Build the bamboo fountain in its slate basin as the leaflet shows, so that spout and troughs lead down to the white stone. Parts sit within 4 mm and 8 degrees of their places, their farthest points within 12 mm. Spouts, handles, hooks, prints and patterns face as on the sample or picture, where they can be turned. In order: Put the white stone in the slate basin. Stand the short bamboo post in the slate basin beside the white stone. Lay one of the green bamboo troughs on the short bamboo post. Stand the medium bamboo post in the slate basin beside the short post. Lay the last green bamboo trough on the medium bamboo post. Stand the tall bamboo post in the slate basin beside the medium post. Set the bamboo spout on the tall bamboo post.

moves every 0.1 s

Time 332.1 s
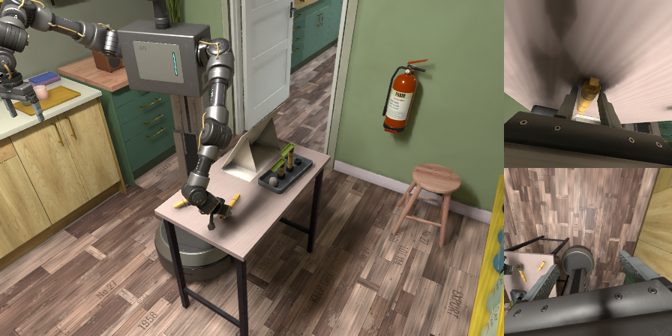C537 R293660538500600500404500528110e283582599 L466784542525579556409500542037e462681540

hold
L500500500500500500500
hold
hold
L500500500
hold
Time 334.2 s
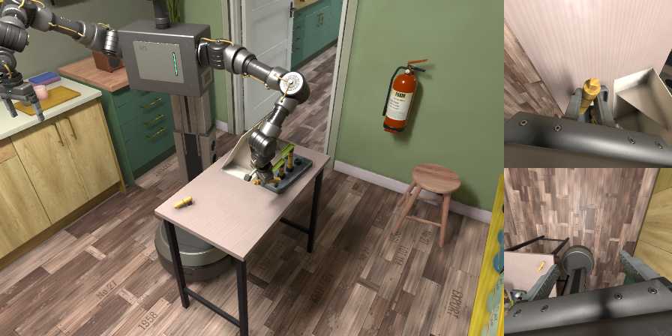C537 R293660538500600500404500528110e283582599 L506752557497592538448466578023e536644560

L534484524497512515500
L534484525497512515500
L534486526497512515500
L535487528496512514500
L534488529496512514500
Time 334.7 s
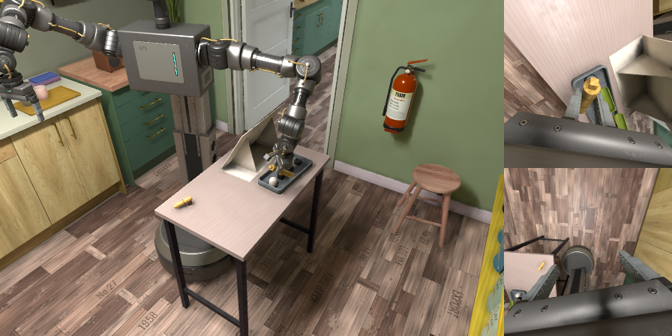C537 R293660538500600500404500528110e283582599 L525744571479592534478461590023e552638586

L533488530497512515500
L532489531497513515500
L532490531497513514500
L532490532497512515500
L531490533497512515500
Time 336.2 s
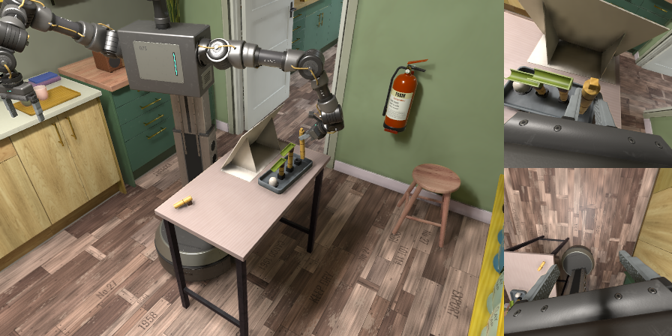C537 R293660538500600500404500528110e283582600 L557738627441566547556492582023e557635599

L496512528498507509500
L497511519498505506500
L499508509
L500504503499501501500
hold
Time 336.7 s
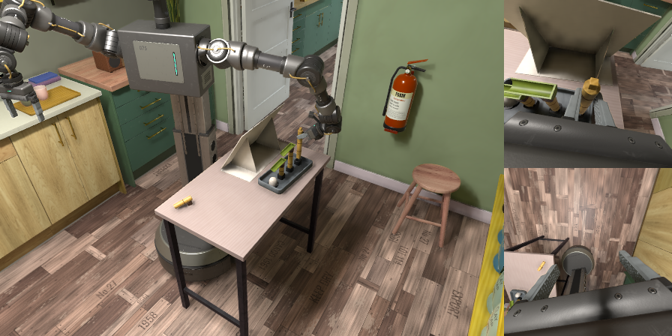C537 R293660538500600500404500528110e283582599 L556743636438561550563500578023e555641595

hold
hold
L500503500
L500507499
L500509500
L500509500
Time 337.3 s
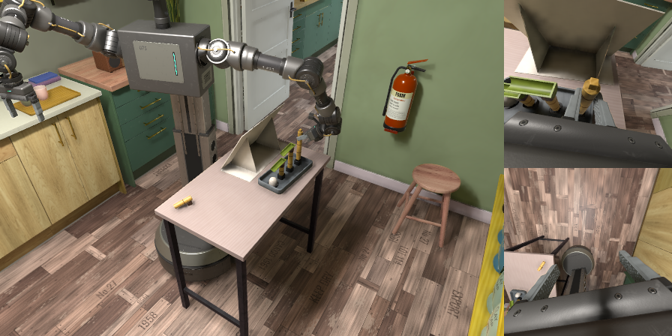C537 R293660538500600500404500528110e283582599 L556745636438561550563500578023e555644594

L500509500
L499510500
L500510501
L500511500
L500513500501501500500
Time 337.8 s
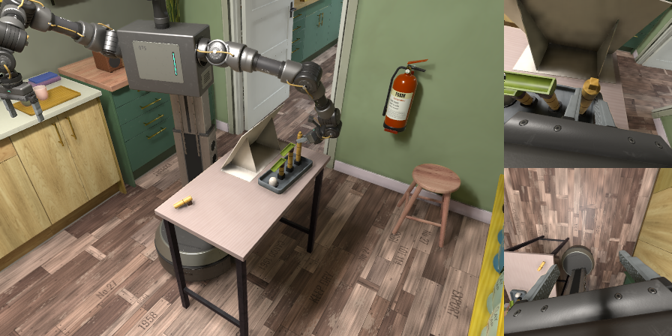C537 R293660538500600500404500528110e283582599 L555749636438561549563500578023e554648594

L500514500
L500514501
L500513501
hold
hold
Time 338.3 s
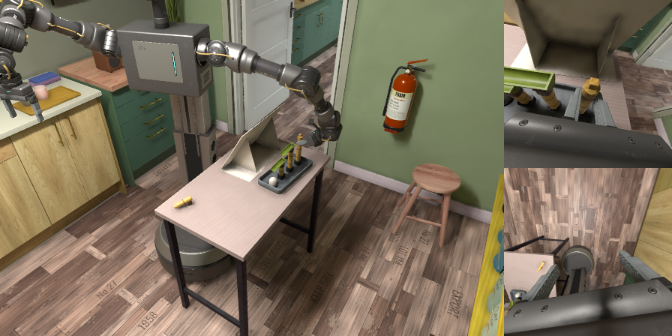C537 R292661538500600500404500528110e283582599 L556752636438560550563500578023e553653594

hold
L500511500
hold
hold
L500506500
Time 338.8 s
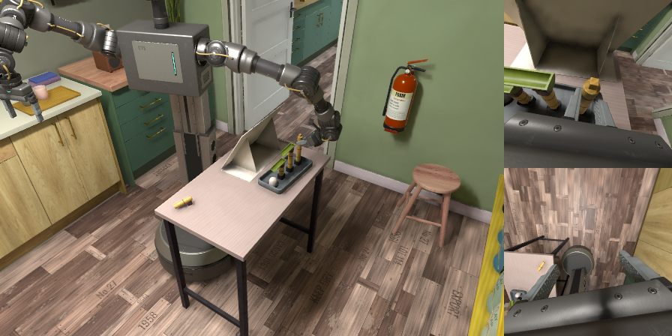C537 R292661538500600500404501528110e283582599 L556752636438560550563500578023e553653594

L500501500500500499515
L500500500
hold
hold
L499497500
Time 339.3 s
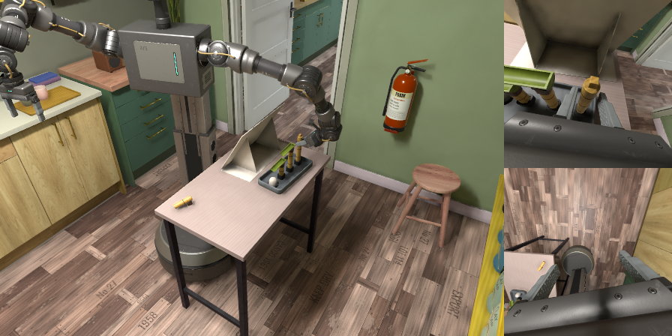C537 R294660538500600500404500528110e283582599 L556752636438560550563500578038e553651594

L504488494
L510479486499499499500
L514472473499496497500
L513470463500492495500
L506471455500490494500
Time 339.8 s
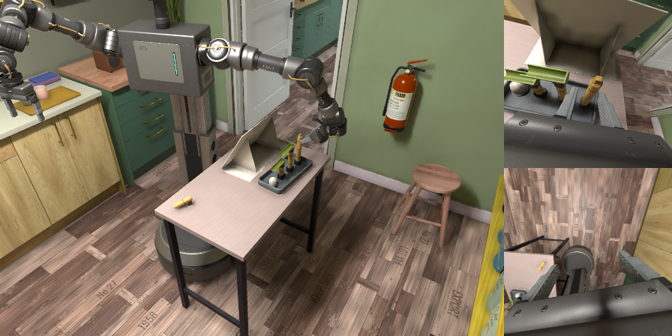C537 R293660538500600500404500528110e283582599 L561742626438564546558498581038e555641594

L496475451499490494500
Re500500500 L478484454499490494500e504477509
L463493459500490494500
L450499463500490492500
L445502464499490492500
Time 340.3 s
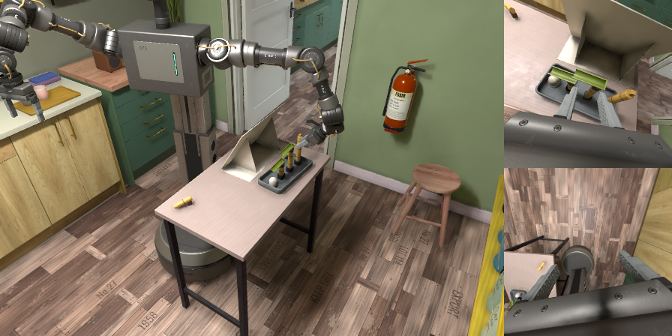C537 R293660538500600500404500528110e283582599 L549735605439571535543492590038e557630601

L445506473499489493500
L445508476499489494500
L446509478498490494500
L446509479498490493500
L445509480499490493500
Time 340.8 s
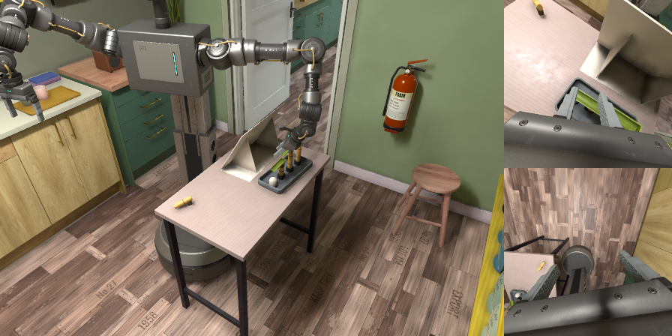C537 R293660538500600500404500528110e283582599 L522739592444579524526490596038e558626607

L444510481499489493500
L445510482499490494500
L446511482499490494514
L447511482499490493500
L447512482499490493500
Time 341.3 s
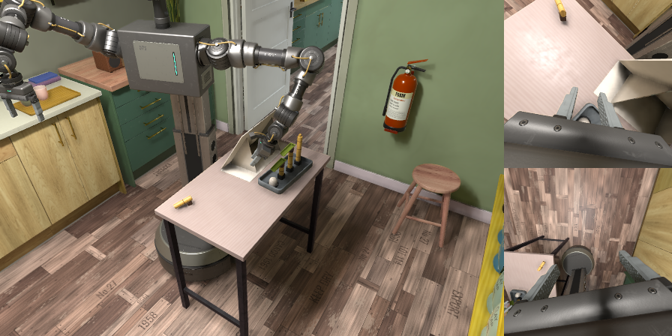C537 R293660538500600500404500528110e283582599 L493744583450586513507489599042e556634598

L446512482498490493500
L446512483498490494500
L446513482499490494500e474533451
L447513482499490493500e466533446
L447514481499490493500e457534444
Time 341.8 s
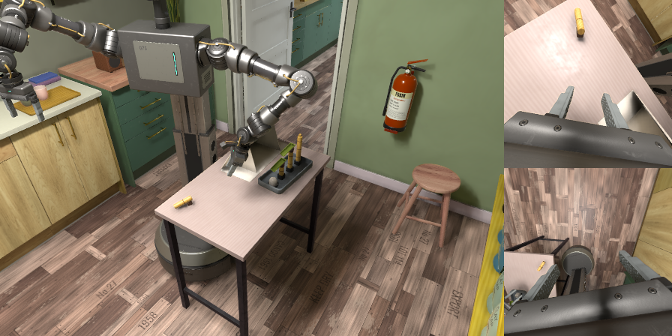C537 R293660538500600500404500528110e283582599 L466751574459591503489491599052e545649574

L447515483499490493500
L448517483499490493500
L448517483498490493500
L449519483498490493500
L449520483499491493500e425522460
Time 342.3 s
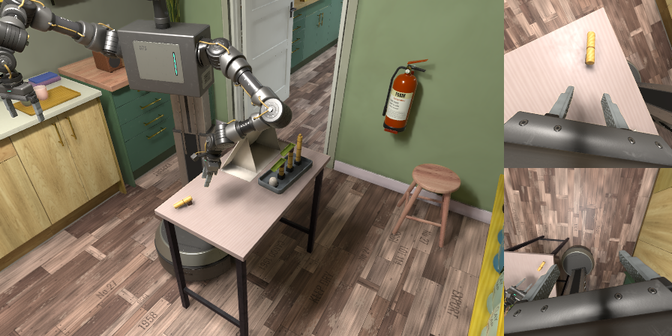C537 R293660538500600500404500528110e283582599 L440759565471595495471496596052e516666549

L453521485499491494500e426519469
L460522487499491494500
L471521491499494496500
L482518495499497498500
L493511498
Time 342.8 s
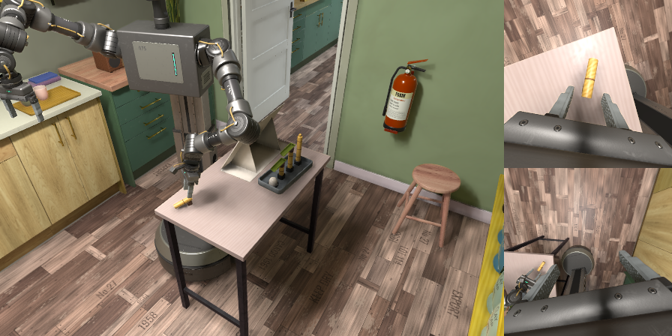C537 R293660538500600500404500528110e283582599 L421770558479597491460500592052e488674540

L498505500500499500500
hold
hold
hold
L500512500500500500494
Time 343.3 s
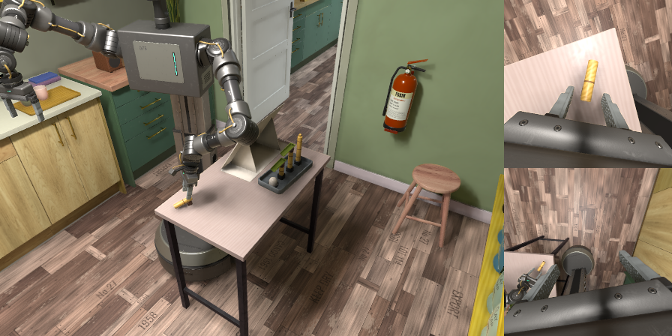C537 R293660538500600500404500528110e283582599 L421771558480597491459500591052e487676540

L500523500500500500485
L501525501
L500518500
L500511500
Le497500499
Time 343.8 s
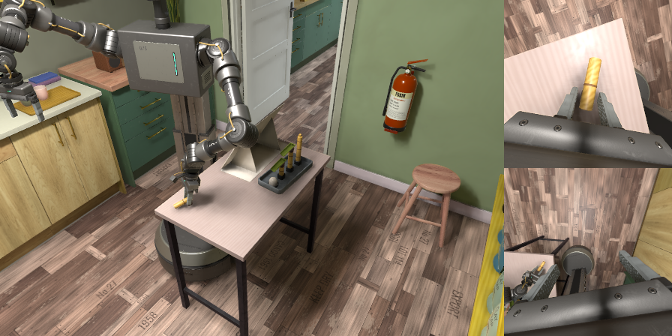C537 R293660538500600500404500528110e283582599 L421781558480597491459500591037e487681543

hold
L500499500500500500463
hold
hold
hold
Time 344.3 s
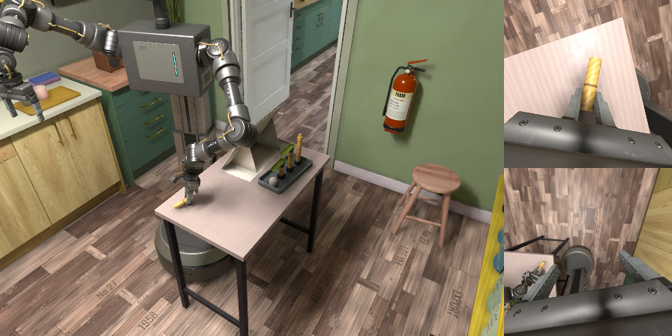C537 R293660538500600500404500528110e283582599 L421781558480598491459500591023e486681543

hold
hold
L506488501
L514476503500499500500
L526468505499498501500
L536468507499496501500
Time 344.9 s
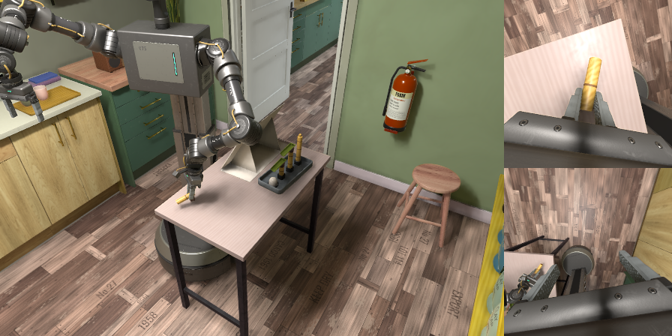C537 R293660538500600500404500528110e283582599 L424775559480597490458500591022e493676542

L544469508499496501500
L548470509500495501500e554474515
L551471510500495501500e559472522
L550473509499495501500e559473530
L551474510499496501500e562472539
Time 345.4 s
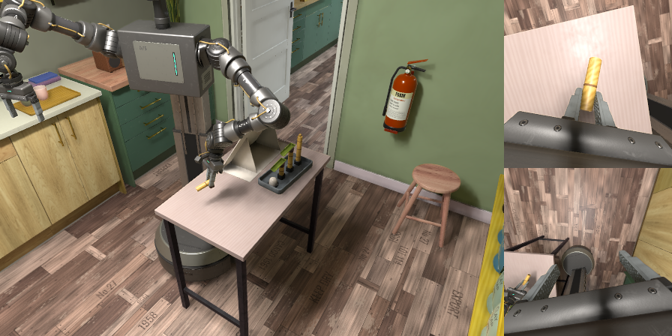C537 R293660538500600500404500528110e283582599 L450758564479597487450501587022e521663551

L551474511499496502500e560468547
L550475512499495502500
L550475513499495502500
L550476514499495501500
L550476514499496501500
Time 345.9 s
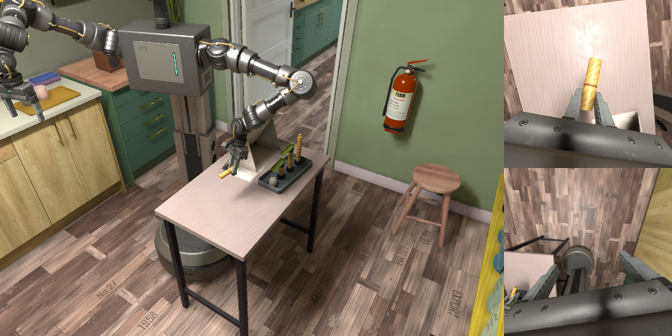C537 R293660538500600500404500528110e283582599 L476745570477596484443501582022e549645579

L549478516499496501500
L550479520499495501500
L549482525499495501500e515460570
L548485529499495502500e507462569
L547488532499495502500e501464566
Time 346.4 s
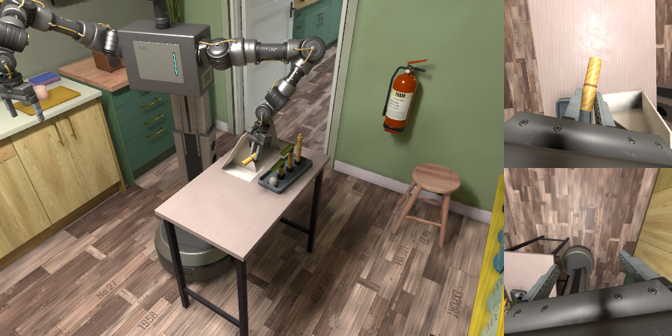C537 R293660538500600500404500528110e283582599 L501735581477595480437501578022e559625614

L545490535499495501500e496466560
L543492536499495501500e492470555
L542494538499495501500
L542495539499495501500
L541496541499495501500
